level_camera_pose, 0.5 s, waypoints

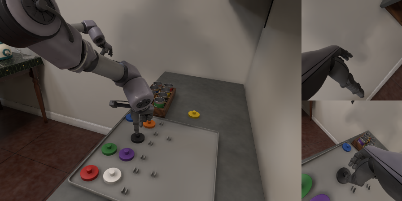R -29 443 606, 0 100 0, 9 0 100, 27, tips 15 26 124, 22 68 125, 5 67 125, -11 40 67, -27 38 60. L -298 372 1299, -31 89 33, -50 14 -85, 96, tips 15 12 123, 26 -105 124, 5 -106 125, -16 -106 122, -40 -102 103. Base. Camera 503, 2 47 88, 100 -5 0
R493611402500600500509500600027t500500500i500500500m500500500r500500500l500500500 L425593575469589533450514415096t500500500i500500500m500500500r500500500l500500500 B500500500

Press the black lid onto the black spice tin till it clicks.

R493611401500600500509500600027
